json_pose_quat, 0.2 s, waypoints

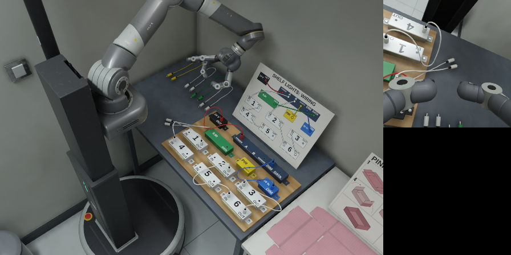R 483 -66 1084, -72 17 -68, -14 92 37, 22, tips 0 -24 158, 30 124 157, 0 22 160, -30 125 157. Base. Camera -321 -952 2187, 40 50 -76, 78 -63 0
{"arm": {"position": [0.483, -0.066, 1.084], "rotation": [0.374, 0.136, -0.905, -0.149], "gripper": 0.022, "thumb": [0.000, -0.024, 0.158], "index": [0.030, 0.124, 0.157], "middle": [0.000, 0.022, 0.160], "ring": [-0.030, 0.125, 0.157]}, "base": [0.000, 0.000, 0.000]}

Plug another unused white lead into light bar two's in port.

{"arm": {"position": [0.488, -0.052, 1.074], "rotation": [0.354, 0.209, -0.896, -0.168], "middle": [0.000, 0.021, 0.160]}}
